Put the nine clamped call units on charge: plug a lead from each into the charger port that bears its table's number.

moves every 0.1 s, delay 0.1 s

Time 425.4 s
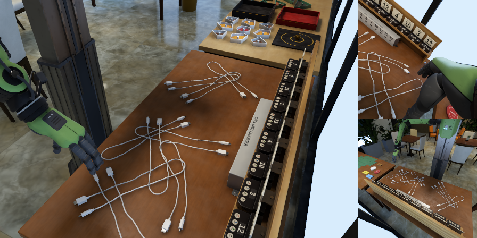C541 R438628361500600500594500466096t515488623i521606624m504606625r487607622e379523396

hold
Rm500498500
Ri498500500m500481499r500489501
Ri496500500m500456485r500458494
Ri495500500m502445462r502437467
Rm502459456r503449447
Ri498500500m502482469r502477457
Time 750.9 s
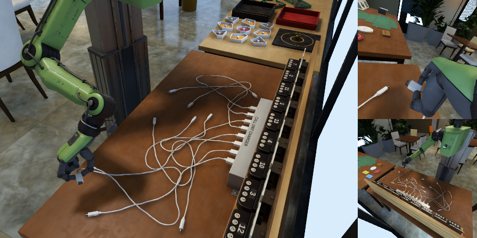C541 R427666373506596473415491448006t518532606i518561608m506545563r490543555e390609447

hold
hold
hold
B500500503
B500500512
B500500525
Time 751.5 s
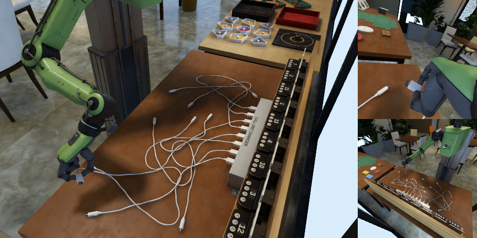C541 R427666373506596474415491447006t518532606i518561608m506545563r490543555e390609447

B501500539
R502500500 B501500550
B501500561
B500500569
R501499500 B501500575
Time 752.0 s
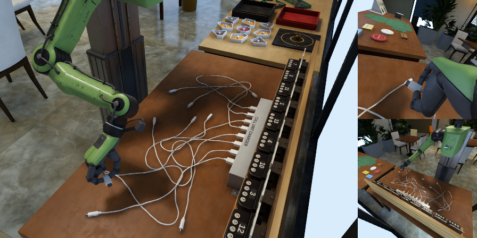C541 R451667371510596475424491436006t518532606i518561608m506545563r490543555e404609439

B501500578
B501500579
B501500578
B501500574
B501500568
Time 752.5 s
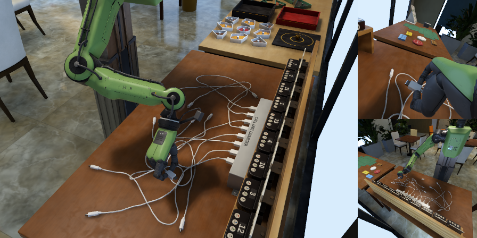C541 R496666377517596479445491417006t518532606i518561608m506545563r490543555e432609429

B501500560
B501500550
R499500500 B501500538
B500500525
B500500512
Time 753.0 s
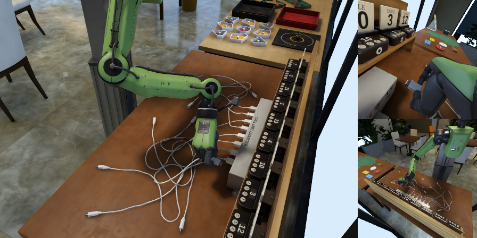C541 R527666390521596483463491408006t518532606i518561608m506545563r490543555e453609427

R498500500
hold
hold
hold
R490509507502501501500
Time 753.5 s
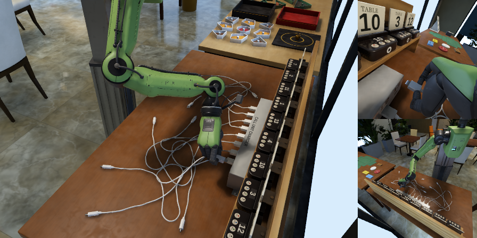C541 R529666391521596483465491407006t518532606i518561608m506545563r490543555e455609427

R482519513504502502500
R490526510505503499500
R505525502505503497500
R514520496504502497500
R516512494t501509497i502489494
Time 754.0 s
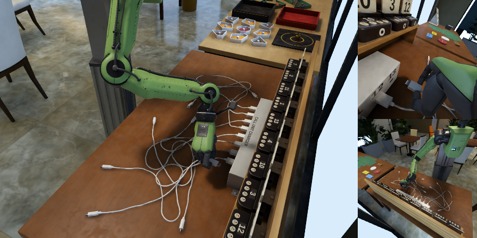C541 R525674395521597487462496408006t518532606i518561608m506545563r490543555e453612431

R510505496501500499500t502511496i503487493
R504501498t501510496i502488493
Rt501509496i502491496
Ri501491496
hold
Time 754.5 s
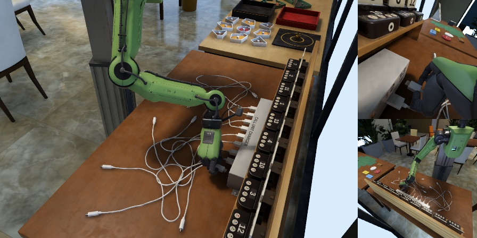C541 R530679393523597490461500408006t518532606i518561608m506545563r490543555e458614433

hold
R503499499500502499500
R506499497500503499500
R507499497
R506499497500501500500
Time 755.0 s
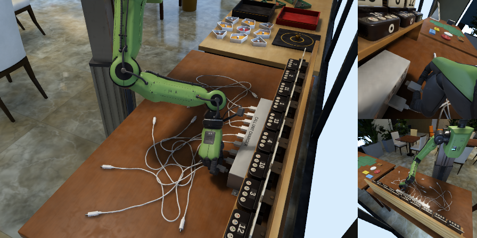C541 R531679392524597490459500409006t518532606i518561608m506545563r490543555e459615433

R505500498
R505500498
R504500498500500500500
R505499498t502510496i502490495
R505499499t502512495i502488494
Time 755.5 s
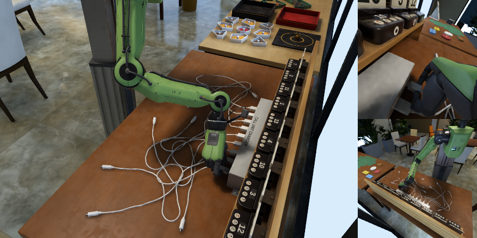C541 R534679391524597490458501409006t517532606i518561608m506545563r490543555e462615433

Rt503513493i503486492
Rt504515492i503485491
Rt504516492i503483490
R504499500500499500500t503517491i500481488
R504499500
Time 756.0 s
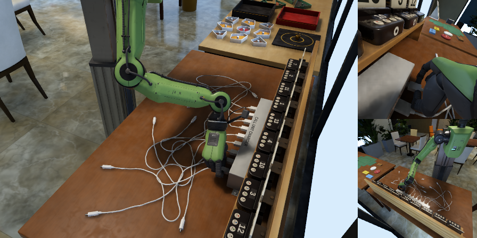C541 R534679390523597490458501409005t517533606i522561609m506545563r490543555e462615433

hold
Rt504516491
hold
R506499499
R507499499t504516492i502482489
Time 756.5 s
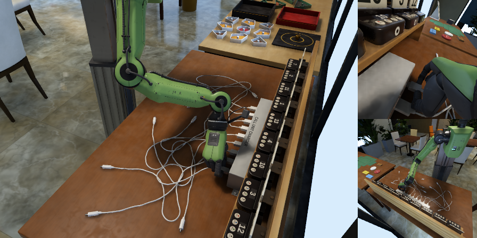C541 R534679391523597490458501409005t516533606i519561609m506545563r490543555e463615434

R508499498
R509499498
hold
hold
hold
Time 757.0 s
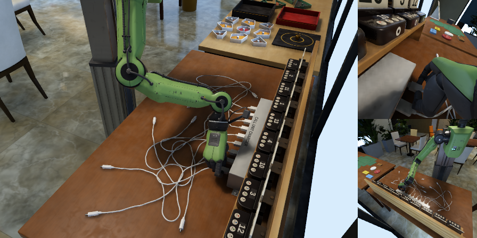C541 R534679390523597491458501409005t515533606i519562609m506545563r490543555e464615434

R508499498501499503500
R508499498501498505500
R508499498501497506500
R508499498501498504500
R508499499501499502500
hold
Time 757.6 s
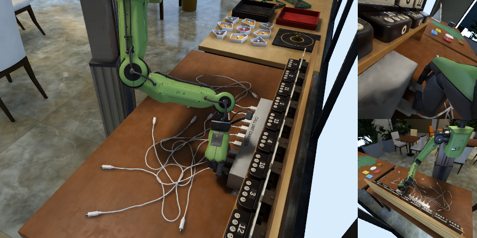C541 R534679390516598493461500408005t514534606i518562609m506545563r490543555e466616434

R507498499500499500500
hold
hold
R507499499499500496500
R507499498498501492500
R507499498498501489500
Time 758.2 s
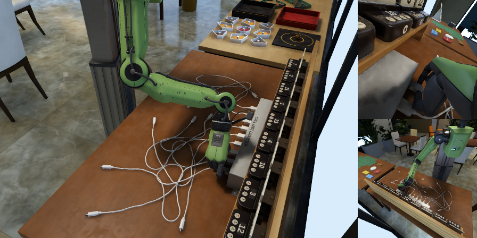C541 R535679390517598493461500408005t515534606i518562609m506545563r490543555e466616434

R507499498498501489500
R508499498498501487500
R508499497499501486500
R508499498499500490500
hold
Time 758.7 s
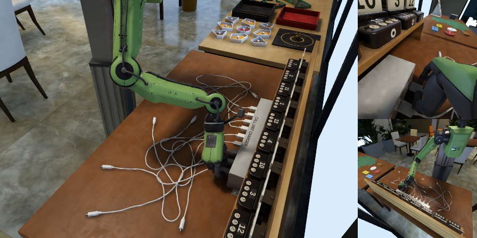C541 R535679390536593489459506409005t515533606i518562609m506545563r490543555e459614433

R508498498
hold
hold
hold
hold
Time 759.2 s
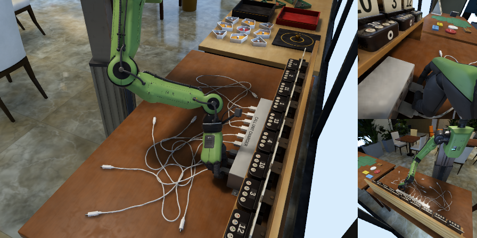C541 R535679390539591489459507409005t515533606i518562609m506545563r490543555e457614432

R509498498
hold
hold
hold
hold
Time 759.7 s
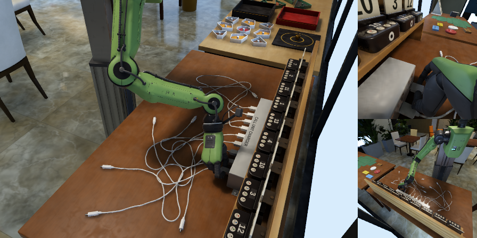C541 R536679390539591489459507409005t515533606i519562609m506545563r490543555e458614432

R505499501t503512494i502486493
R503499501t501504498i500495498
R502500501t500499500i500501500
Rt500497501i500502500
R501500502t500496500i500503500
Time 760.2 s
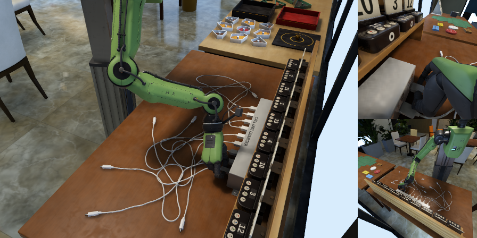C541 R536679390540591489459507409006t515533606i518562609m506545563r490543555e457613432

R500500501t500495501i500503500
R494500502
R489500503t499496500i500502499
R486499504i500501500
R487499504i500501500m500500501r500500501
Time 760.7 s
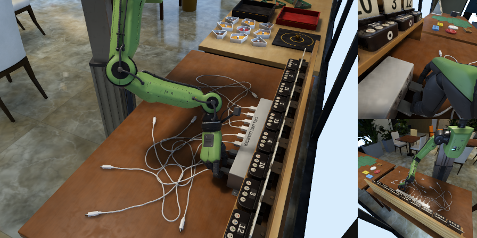C541 R534679391540591489459507409013t515528607i518567609m506545563r490543555e455613432

R492499503t502501500m500499505r500498505
Ri499499499m500500506r500498507
Rm500500506r500497507
R500500500500500500500t501501500m500500506r500499505
R500500499t501503500i500495499m500499506r500500504
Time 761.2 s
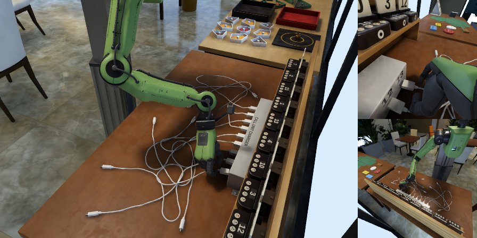C541 R531679392540591488459506409013t516527606i518567609m506545568r490541561e452611431

R499501497t501504501i501495500m500499504
R498501495i501495500
Rt501503500i501495500
R500500499500500500500i500495500
R501500499t500502500
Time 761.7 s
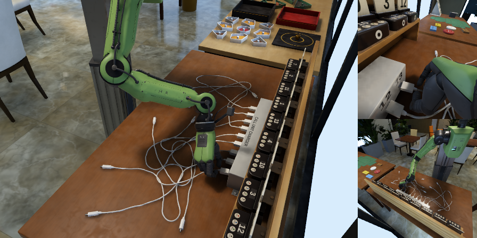C541 R530679391540591488459506409006t517531607i518561608m506544574r490540566e452611430

R503500499t500503500
R504500499
R505499500t500500499i500498499
R508498501t501502498i501496497m500500498r500500498
R509498501t502505497i501494496m500500497r500500497
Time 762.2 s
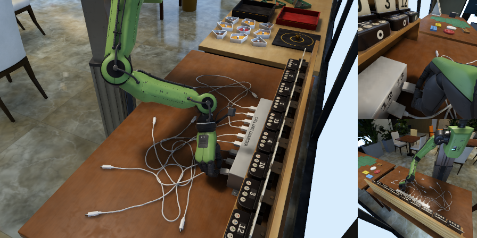C541 R531679390540591488459506409000t516535606i518557608m506544574r490541566e453612431

R511498500i501494497m500500497
R512498500500499500500i501494498m500500497r500500497
Rt501502500m500500497r500500497
R510499499i501495499m500500497
Rm500500497r500501497
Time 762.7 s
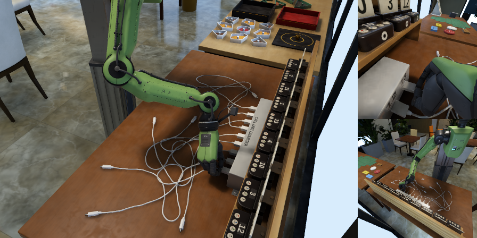C541 R533679391539591488459506409000t517537604i519555606m506544570r490541561e455613431

R508499499t500501500i500497500m500500497
R508499499i500498500r500500498
R505499501t500501500i500499500m500500501r500499501
R502499502t500499500i500501500m500500502r500499502
R500497502t500497500i500502500
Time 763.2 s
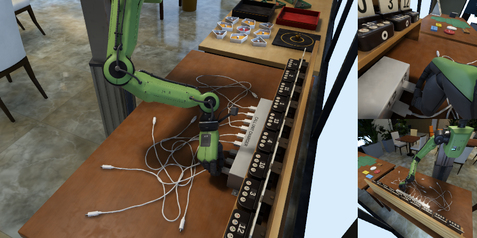C541 R533679391539591488459506409000t517537605i519555607m507544566r490541559e454612431

R498493502499500500500t500498500i500502499
R496487503498500500500
R495483504497499500500i499503500m500500502r500500501
R493485510498494502500t500499501r500500503
R493491516499488505500m500500502r500500504
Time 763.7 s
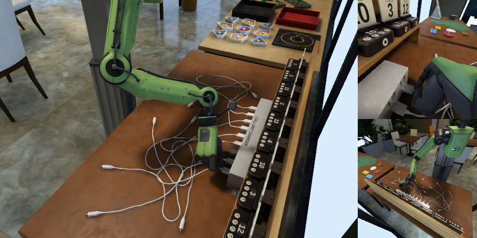C541 R532675392540591487459504409000t517535605i519557606m507544568r490540560e452610429

R493497520500484506500i500501501m500500502r500500504
R494501522500483506500t500499501i500501501m500500502
R494502522501482506500m500500502
R495503523501482506500m500500502r500500501
R495503523501482506500m500500502
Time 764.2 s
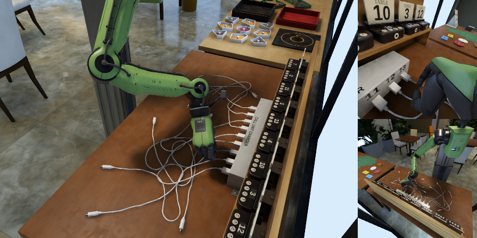C541 R528672402533594495485500401003t517534607i518560608m507544572r490540565e444605427

R495503524501481505500m500500502
R494503524501481505500
R493502524501482505500
R493502525501482504500
R493502525501481504500
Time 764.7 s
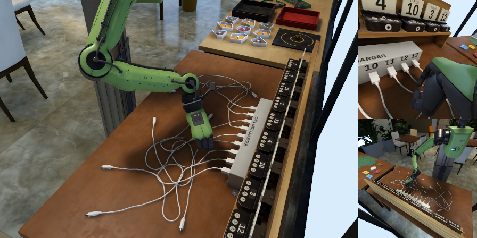C541 R524673414524597506518501402003t517534607i518560608m507543574r490540566e438603427

R493501526500481503500
R493501527500481503500
R492500527500481502500
R491500527501481502500
R490499528500481502500
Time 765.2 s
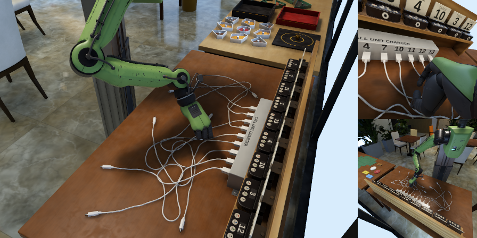C541 R521673428515598513551504414003t517534607i518560608m507544574r490540566e432600428

R490499529500481501500
R489498529500481500500
R489497529500481500500
R488497530500481499500
R488497529500482499500
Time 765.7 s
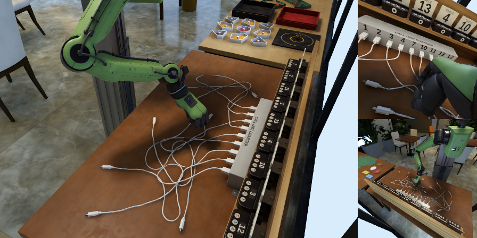C541 R516672441508598516575505434003t517534607i518560608m507543574r490540566e426598430

R490502522500486498500
R493507514500492498500
R496507507501496499500
hold
hold
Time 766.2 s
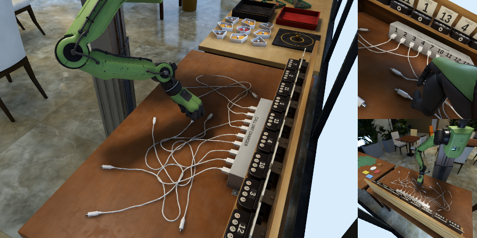C541 R512673453507598517589502454003t517534607i518560608m507544574r490540566e420599435

hold
R503510507501501499500t500495501i499505500
R506520513501501498500
R505524513500501499500t500496500
R503522508499500500500t500498499
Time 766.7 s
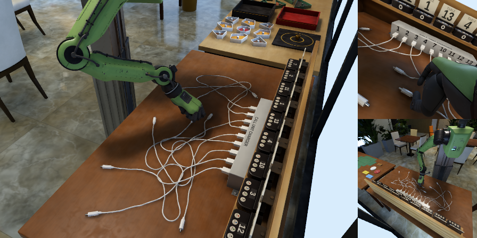C541 R512677454508598518588501453006t517531607i518563608m507544574r490540566e419604443

R502517503
R501512500
hold
hold
hold
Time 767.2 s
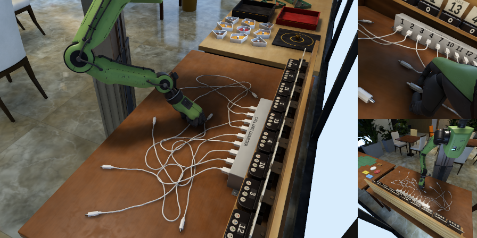C541 R514686457509598517588501453011t517529606i517565608m507544574r490540566e419611451

R500500500
Rt500504500i500496500
Rt500505500i501495500
Ri501495500
Ri501495500
Rt500502500i500495500
